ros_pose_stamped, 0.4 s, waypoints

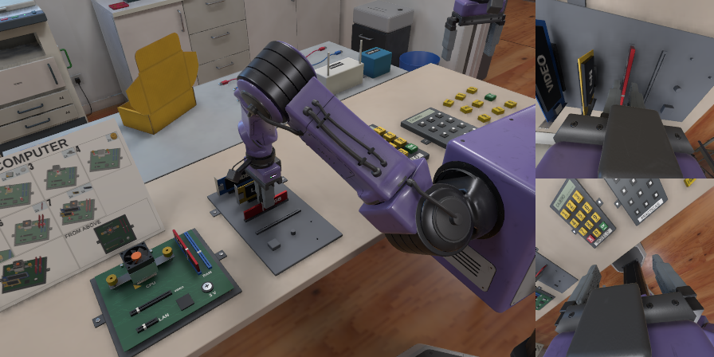R 420 -230 319, 0 0 -100, -39 -92 0, 94. L 503 307 39, 0 0 -100, -99 -10 0, 18. Base. Camera -205 612 718, 72 -32 -62, -46 -88 -8
right_pose: {position: {x: 0.4205, y: -0.2300, z: 0.3194}, orientation: {x: 0.980, y: -0.198, z: 0.001, w: 0.001}}
right_gripper: {position: 0.0940}
left_pose: {position: {x: 0.5031, y: 0.3067, z: 0.0386}, orientation: {x: 0.743, y: -0.669, z: 0.002, w: 0.000}}
left_gripper: {position: 0.0176}
base: {forward: 0.0000, left: 0.0000, turn_left: 0.000}

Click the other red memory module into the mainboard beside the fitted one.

right_pose: {position: {x: 0.4205, y: -0.2301, z: 0.3194}, orientation: {x: 0.980, y: -0.198, z: 0.001, w: 0.001}}
left_pose: {position: {x: 0.5031, y: 0.3073, z: 0.0251}, orientation: {x: 0.743, y: -0.669, z: 0.002, w: 0.000}}
